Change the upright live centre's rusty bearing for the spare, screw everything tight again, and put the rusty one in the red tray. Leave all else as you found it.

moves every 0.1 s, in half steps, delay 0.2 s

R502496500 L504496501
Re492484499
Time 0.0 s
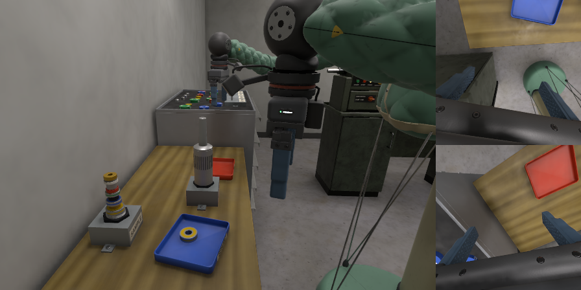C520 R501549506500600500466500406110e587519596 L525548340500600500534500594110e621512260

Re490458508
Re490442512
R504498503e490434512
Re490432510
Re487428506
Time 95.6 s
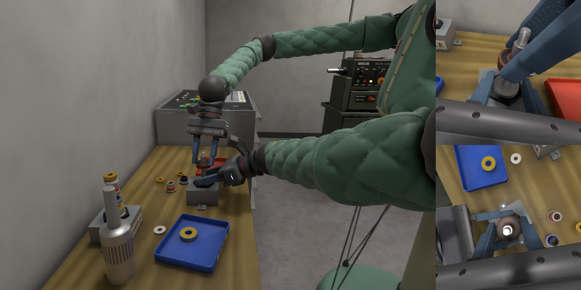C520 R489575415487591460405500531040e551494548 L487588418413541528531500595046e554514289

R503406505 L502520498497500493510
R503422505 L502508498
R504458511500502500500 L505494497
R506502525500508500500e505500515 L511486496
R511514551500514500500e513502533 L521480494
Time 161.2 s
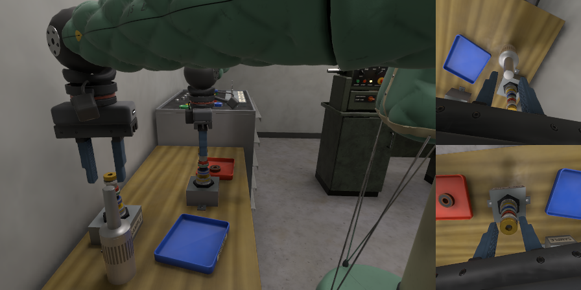C520 R489567418500600500519500402037e545481528 L452552347500600501400500491036e560486279

hold
hold
hold
hold
R504496501500546500500
R504496501500594500500
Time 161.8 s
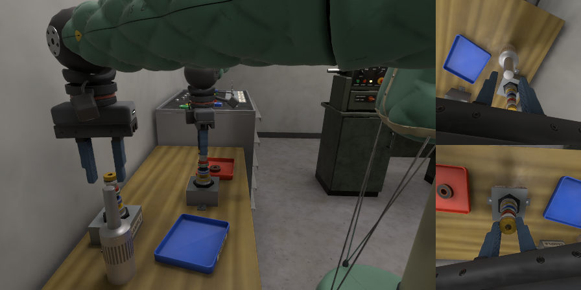C520 R489567417500600500522500402026e545481528 L452552347500600501400500491036e560486279

R504496501500614500500
R502496502498612500500
R502496502498614500500
R502496502500612502500e497500481
R502496500500612502500
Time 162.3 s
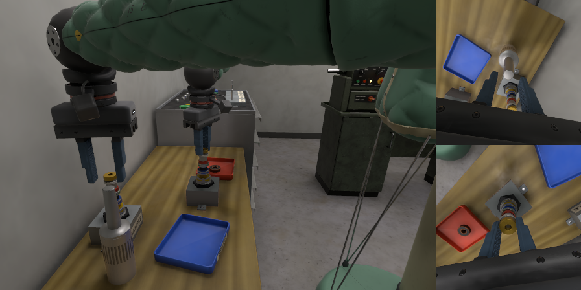C520 R489567417501600500433501426026e545480528 L452552347500600501400500491036e560486279

R502496500500614502500
R502496502500614502500
R502496502500614502500
R502496502500614502500
R502496502502614502500
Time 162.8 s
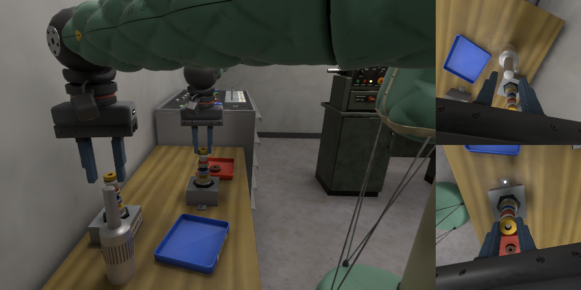C520 R489568417501600500402501520026e545478527 L452552347500600501400500491036e560486279

R502496502502614502500e498492479
R502496502502612502500
R502496502502614502500
R500496502502616500500
R500496502502616500500
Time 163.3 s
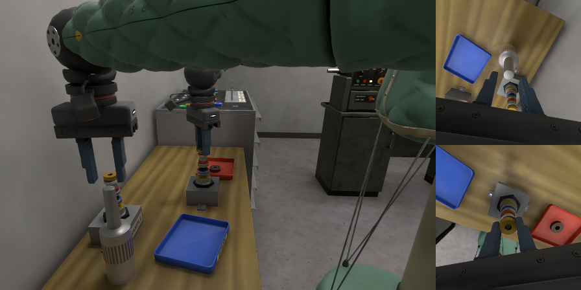C520 R489568417501600499478501598026e545474526 L452552347500600501400500491036e560487279

R501496504502612500500
R501496504502616502500
R501496504504616501500
R504496503504616501500
R504496503502610500500
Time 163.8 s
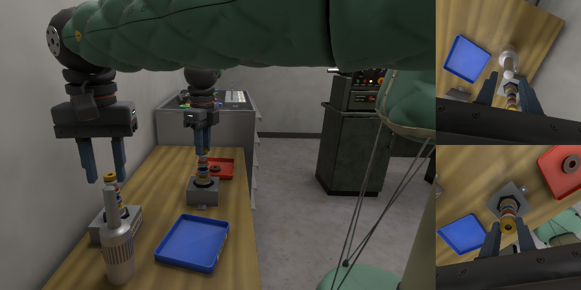C520 R489568417500600499566500575026e545471525 L452552347500600501400500491036e560487279

R504496503500600500500
R504496503500578500500e496500477
R504496501500544500500
R502496500500520500500
R502496500
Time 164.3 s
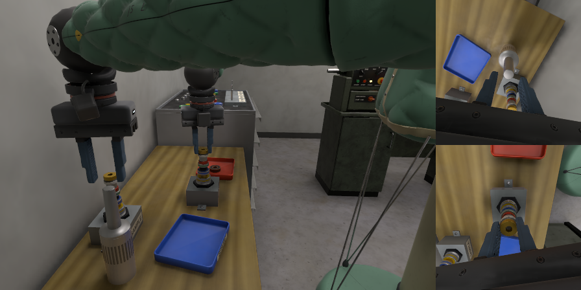C520 R489568418500600500599500511026e545467523 L452552347500600501400500491036e560486279

hold
R502496500500504500514 L502500502
R502496500500502500500 L502518502
R502494500500500500500 L502542500
L502564500
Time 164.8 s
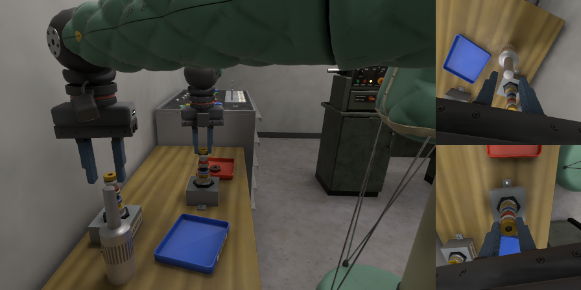C520 R489568418500600500599500510026e545467523 L452554347500600501400500491036e560487279

R502492500 L504572501
R504474503 L504560501e479516517
R505452507 L504540503e481512515
R506438525 L504516503e481506513
R506438548500500500505 L504506503500500500464e486510512
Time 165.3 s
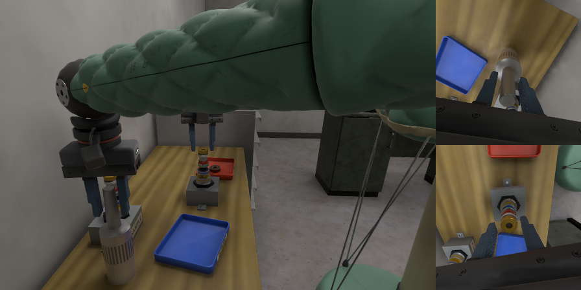C520 R489563418500600500599500510040e545464524 L452571347500600501400500491036e559489281

R505456574 Le486510512
R506480590500500500508
R508498605
R506498605500500500504
R506498605500502500500
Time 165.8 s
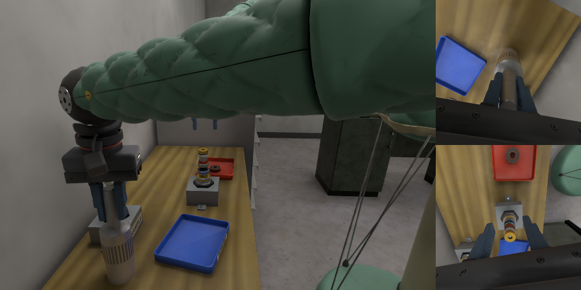C520 R490554440500600500600500510052e550457542 L452572347500600501400500491023e558490281

R508498605500502500503
R508496605
R508496605500500500503
R507496599
R506498594e529504554
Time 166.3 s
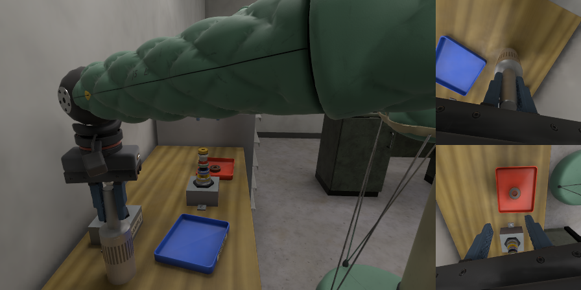C520 R492554467500600500600500509058e559456564 L452571347500600501400500491023e558490281

R506498570
R506496548
R504496521
hold
hold
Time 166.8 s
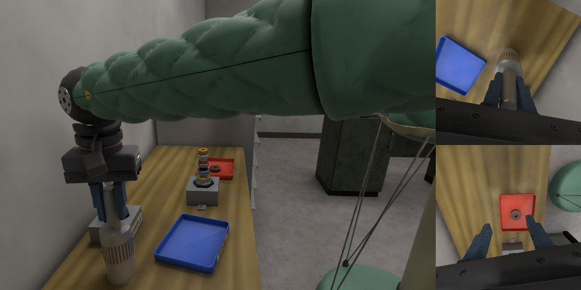C520 R492554481500600500600500509058e566455576 L452571347500600501400500491023e559490281

hold
hold
L505476505
L508450512
L515418529e489482506
L527396545500500502500
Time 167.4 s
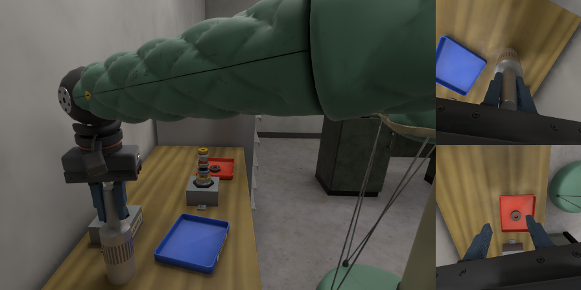C520 R492555481500600500600500509058e566455576 L453570347501600501400501491023e559490280

L534392561
R504496503500502500500 L537402567
R502498502 L537412569
L536414571
L536414571
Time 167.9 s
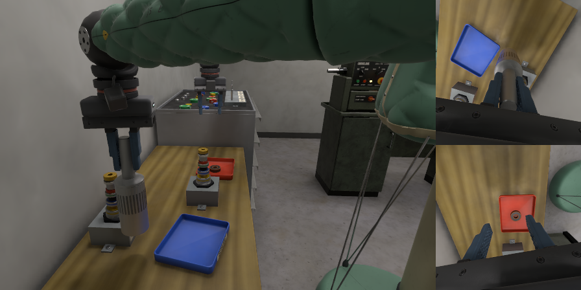C520 R492554481500600500600500508058e566455576 L460547360500600500400500491023e558485281

L538416574
L541428578
L548444588e460494532
L550466594e455494537
L552484596e452496540
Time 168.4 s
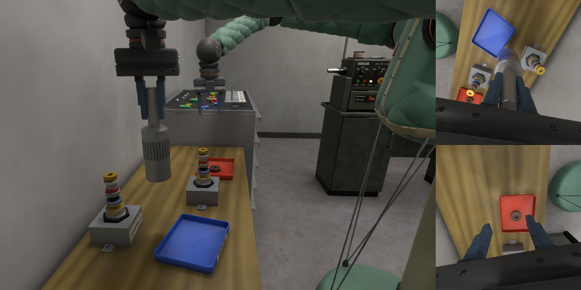C520 R492554481500600500600500508058e566455576 L469530380500600500400500491023e552483285

L554492599
L552490596
L550490594
L548492588
L539498568
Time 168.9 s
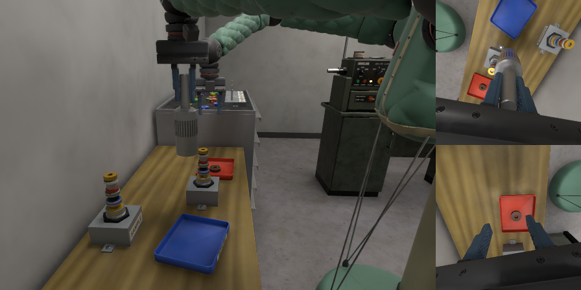C520 R492554481500600500600500508058e566455576 L484528407500600501400500491023e542483295

L527504545
L515502521e482504519
Le490502512
hold
R504496501
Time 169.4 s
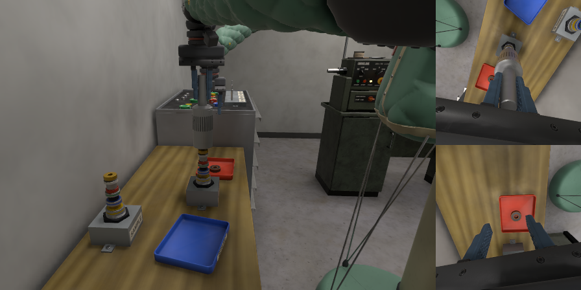C520 R492554481500600500600500508058e566455575 L489530418500600501400500491023e536484300

hold
hold
L502494502
L500500500
L502510500
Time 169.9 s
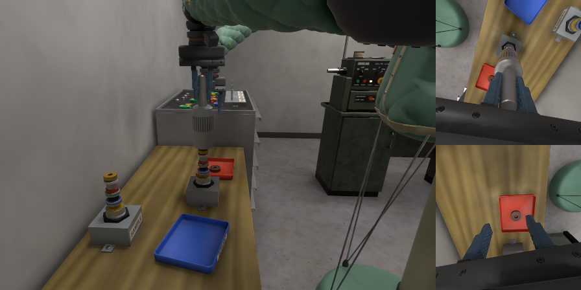C520 R492554481500600500600500508058e566455575 L489530418500600501400500491023e536484300

L504520501
L504532501
L502542500e495512505
L504550501
L504554501
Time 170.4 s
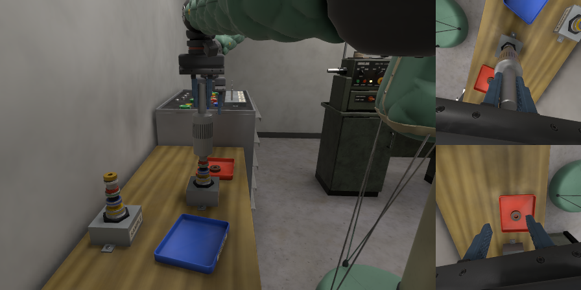C520 R492554481500600500600500508058e566455575 L489539417500600501400500491023e537486300

L504546501
L504532501
L504510501
L504498503
hold
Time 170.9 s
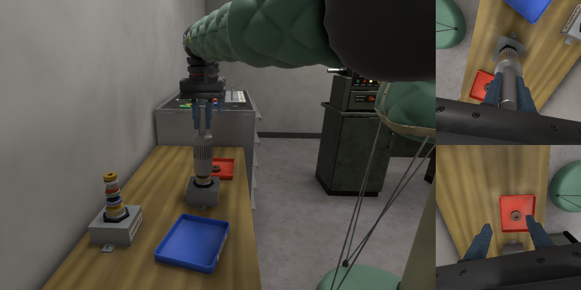C520 R492554481500600500600500508058e566455575 L489551417500600501400500491023e537490300

hold
hold
L504494501
L504500501
L504506501
L502508500
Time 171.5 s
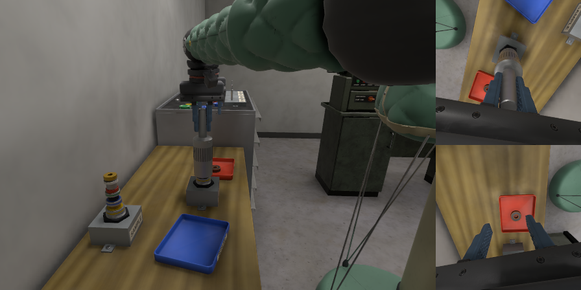C520 R492554481500600500600500508058e566455575 L489552417500600501400500491023e537491300

L502508500
L504506501
L504502501
L504498503
hold
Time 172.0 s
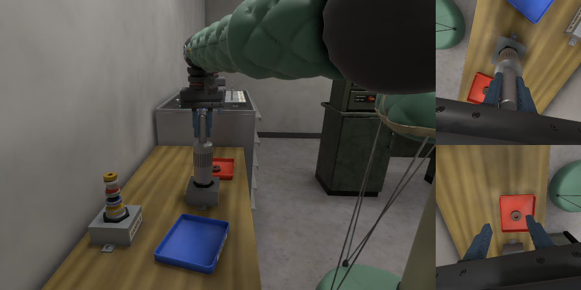C520 R492554481500600500600500508058e566455575 L489556417500600501400500491023e537492300

hold
hold
L502494502500546500500e493498507
L502494500500592500500
L504494501500614500500
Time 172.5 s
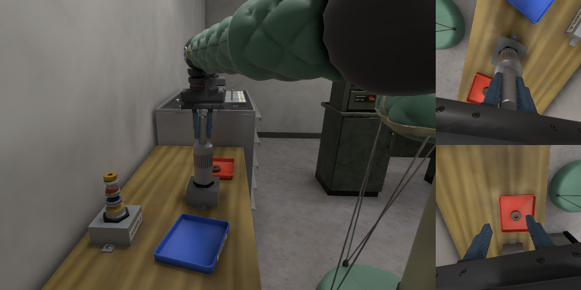C520 R492554481500600500600500508058e566455575 L489556417500600501400500503023e537492300

L504494501500616500500e492500509
L502494502500612500500
L502494502500612500500e490500512
L502494502500612500500
L502494502500614500500e490496510
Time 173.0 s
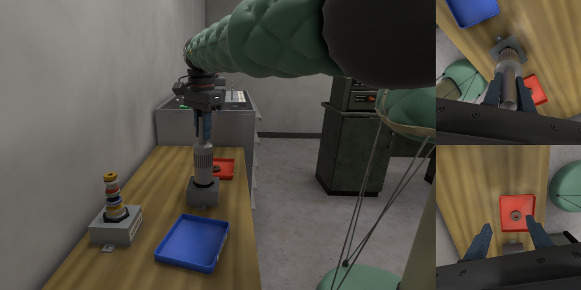C520 R492554481500600500600500508058e566455575 L489556417501600500452500587023e537491301

L502494502500614500500
L502494502502614500500
L502494502502612500500e495500505
L502494502502614500500
L501494504502616500500e493496507
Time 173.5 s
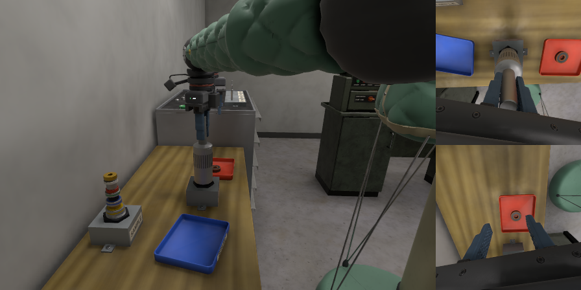C520 R492554481500600500600500508058e566455575 L489556417501600499551500586023e536490301

L503494505502614500500
L503494505502612500500
L504494503502614500500e495496505
L504494503502614500500
L504494503502614500500
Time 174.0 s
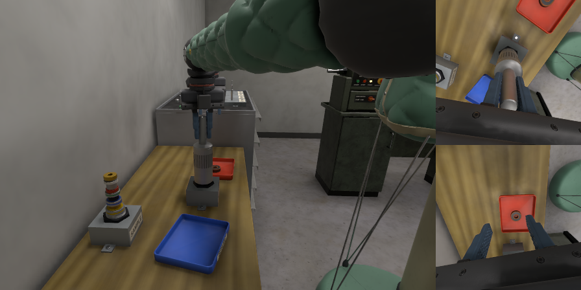C520 R492554481500600500600500508058e566455575 L489556417500600499599500489023e536489301

L502494502500616500500e492502509
L504494503500614500500
L503494505502614500500e492496509
L504494503502614500500
L504494503502612500500
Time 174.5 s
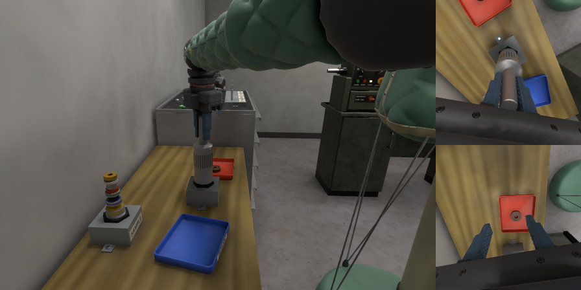C520 R492554481500600500600500508058e566455575 L489557417500600499540499408023e536487301

L504494503502614500500e495504507
L504494503500616500500
L504494503502614500500e492498511
L504494503502614500500
L504494503502606500500
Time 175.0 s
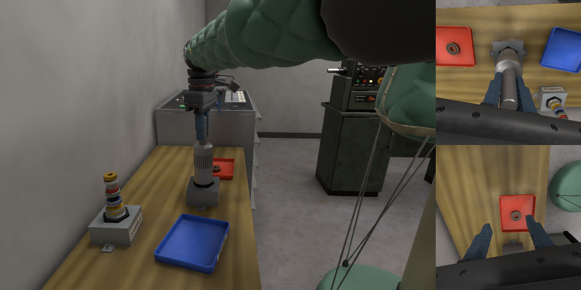C520 R492554481500600500600500508058e566455575 L489557417500600500449500414023e536487301

L504494503502570500500e495500505
L504500503502532500510
L504500503500512500500
hold
hold
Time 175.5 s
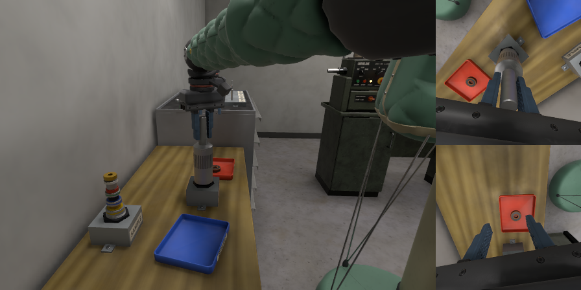C520 R492554481500600500600500508058e566455575 L489557418500600500412500453033e536486301

hold
hold
hold
L504496501500454500500
L502496500500408500500
L502496500500388500500e492502509
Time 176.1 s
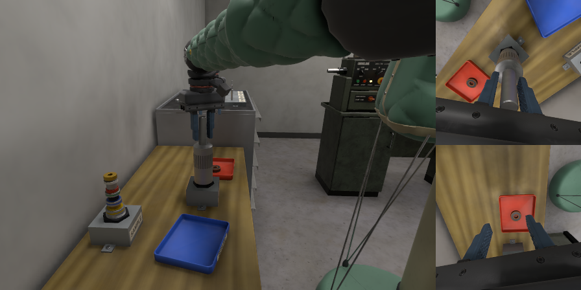C520 R492554481500600500600500508058e566455575 L489557417500600500424500435033e536487301

L502496500500386500500
L504494503500388500500
L504496503500386500500
L504496501500386500500e492504511
L502496500500386500500
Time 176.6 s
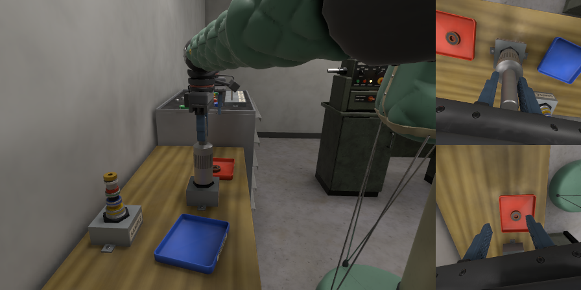C520 R492554481500600500600500508058e566455575 L489557417500600500508500400033e536488301

L502496500498388500500
L504498501498388500500
L504496503500388500500e492508511
L502496502500388500500
L502496500500384500500e492504511
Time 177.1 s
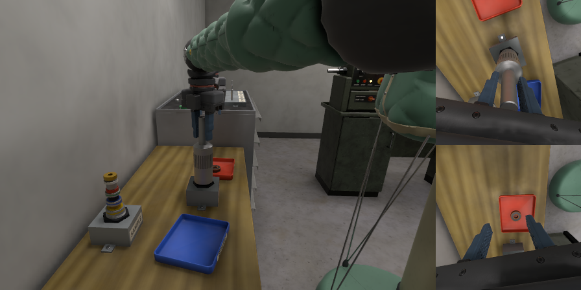C520 R492554481500600500600500508058e566455575 L489557417500600500594500466033e536489301

L504496501500386500500
L504494501500386500500
L504496501498386500500e492508509
L502496502498388500500
L502496502500386500500
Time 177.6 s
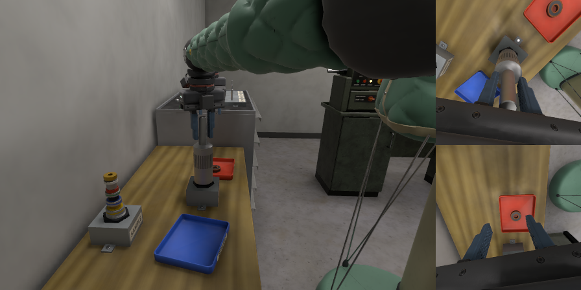C520 R492554481500600500600500508058e566455575 L489557417500600499577500564033e536489301

L504496503500386500500e495506505
L504496501500384500500
L504496501500384500500
L502496500500392500500e495504505
L502496502500424500500
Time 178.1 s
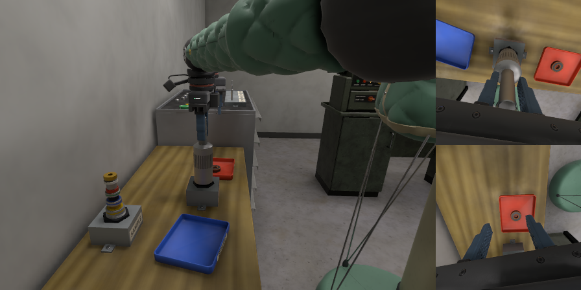C520 R492554481500600500600500508058e566455575 L489556417501600500494500600033e537491300

L502496502500458500468
L504498501500484500500
hold
hold
L504496503498500500500
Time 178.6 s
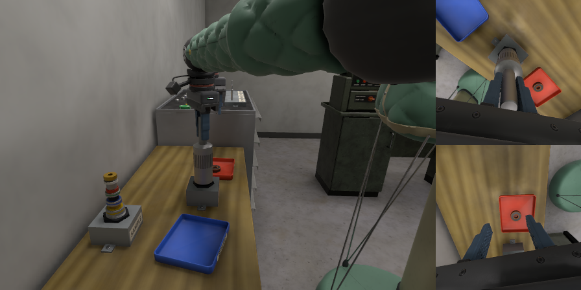C520 R492554481500600500600500508058e566455575 L489556417500600501457499590023e537490300

hold
hold
hold
hold
L502496500500546500500
L502498500500592500500
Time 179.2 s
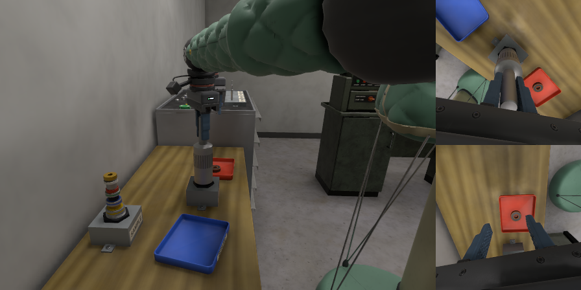C520 R492554481500600500600500508058e566455575 L489556417500600501456500590023e537490300

L502496502500614500500e490502512
L502496502498614502500
L502496502500614502500e490496512
L502496502500614502500
L502496502500612502500
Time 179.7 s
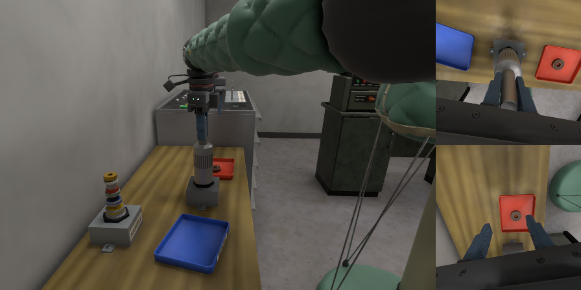C520 R492554481500600500600500508058e566455575 L489557417501600500539500592023e536490301

L502496502500614502500e493498507
L502496502500614502500
L501496504502614502500
L501496504502614502500e492498509
L502496502502616502500
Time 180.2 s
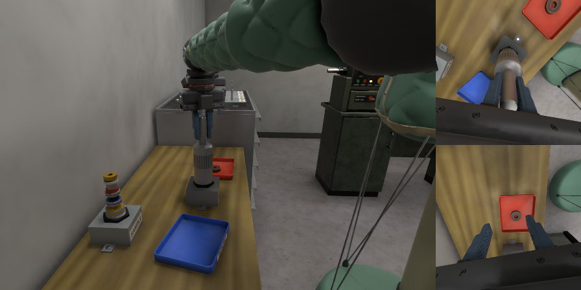C520 R492554481500600500600500508058e566455575 L489557417501600499600499504023e536489301

L502496502502614502500
L501496504502614502500
L503496505502614502500e495498505
L503496505502616500500
L501496504502614500500
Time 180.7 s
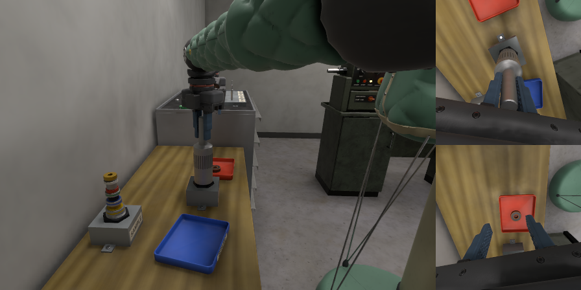C520 R492554481500600500600500508058e566455575 L489557417500600499553499415023e536488301

L504496503502612500500e495500505
L504496503502614500500
L503496505502612500500
L503496505502614500500e495500505
L504496503502606498500
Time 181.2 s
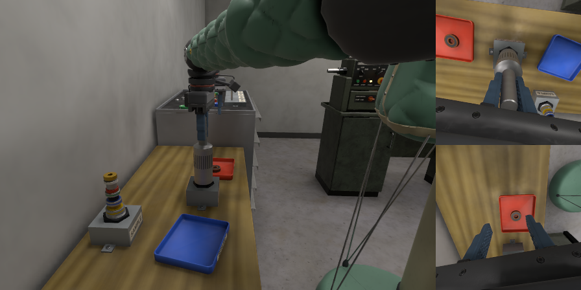C520 R492554481500600500600500508058e566455575 L489557417500600499463499407023e536487301

L504496503502576498500
L504496503502542498510
L504496503502518498500
hold
hold
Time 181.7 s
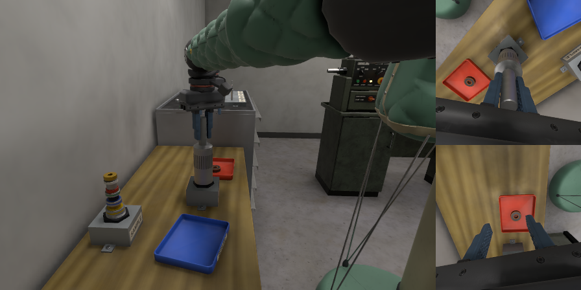C520 R492554481500600500600500508058e566455575 L489557417499600500412499453033e536487301

hold
L502498500500500500500
hold
L502496502
hold
hold
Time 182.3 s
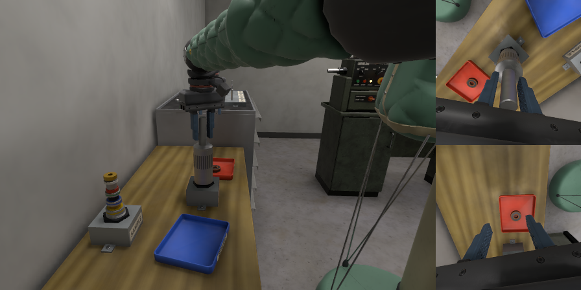C520 R492554481500600500600500508058e566455575 L489557417500600500412500453033e536487301

L504496501500454500500e492498509
L504496501500408500500
L504496501500390500500
L502498500500386500500
L502498500498386500500e490504512
L502496502498388500500
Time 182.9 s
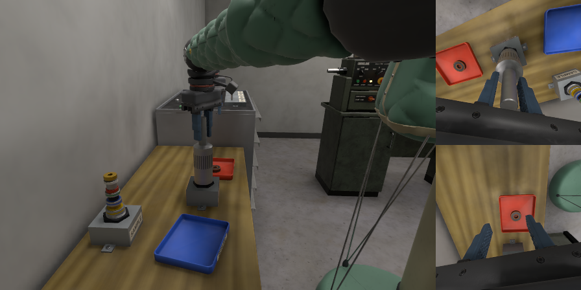C520 R492554481500600500600500508058e566455575 L489557417500600501467501406033e536487300

L504494503500386502500
L504496501500386500500e495510507
L504498501500386500500
L502496502500384500500e490502512
L502498502500384500500
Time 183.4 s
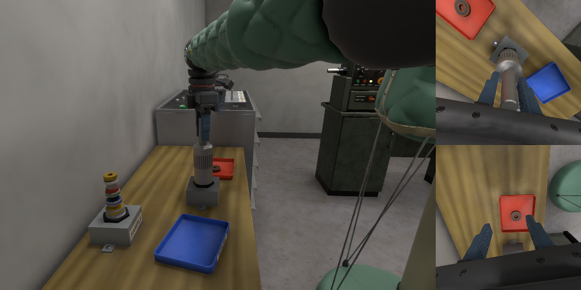C520 R492554481500600500600500508058e566455575 L489557417500600500564500423033e536488301

L502496500500388500500
L504496501498388500500
L504496501498386500500e492506509
L504496503500386500500
L504498501500388500500
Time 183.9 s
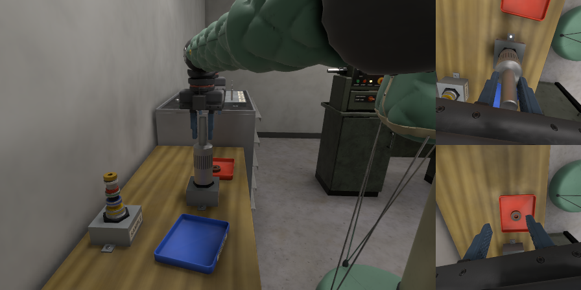C520 R492554481500600500600500508058e566455575 L489557417500600499600500507033e536489301

L504498501500386500500e492506511
L502496500500386500500
L502496502500386500500
L504498501500386500500
L502496502500384500500e492506511
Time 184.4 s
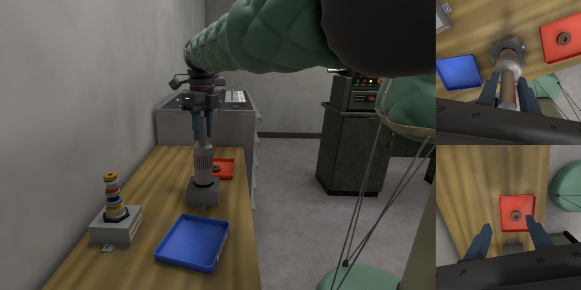C520 R492554481500600500600500508058e566455575 L489557417501600500535500594033e536490301

L502496500500392500500
L504496503500422500500
L504498501500460500468
L504496501500484500500
L502496500500494500500
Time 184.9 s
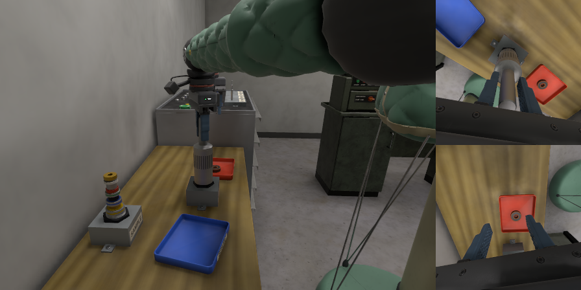C520 R492554481500600500600500508058e566455575 L489557417501600500461500592033e537491300

hold
hold
hold
hold
L502496502500546500500
L502496502500594500500e490498512
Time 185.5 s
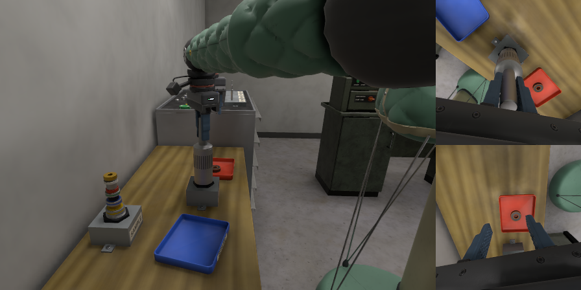C520 R492554481500600500600500508058e566455575 L489557417501600501456500590022e537491300

L502496502500614502500
L502496502500616502500
L502496502500616502500e493498507
L502496502500614500500
L501496504500616500500
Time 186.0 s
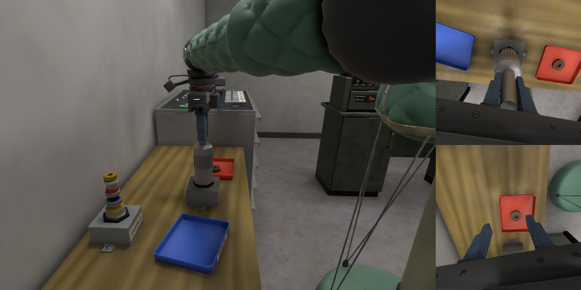C520 R492554481500600500600500508058e566455575 L489557417501600500547500588022e536490301

L501496504500616500500e490498510
L502496502502618500500
L504498503502616500500
L504496503502614500500e495498505
L503496505502614500500
